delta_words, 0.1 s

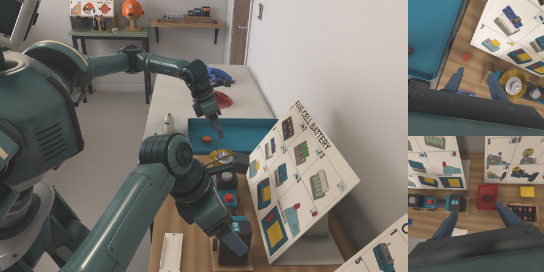R 62 433 408, 51 84 16, 31 0 -95, 88. L 65 506 882, 39 92 -5, 20 -13 -97, 55. Base. Camera 1511, 2 51 86, 100 -4 0

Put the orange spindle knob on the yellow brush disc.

R right 0 L left 5 down 27 away 54 tipnear 2 ccw 8 tipleft 5 B500500500
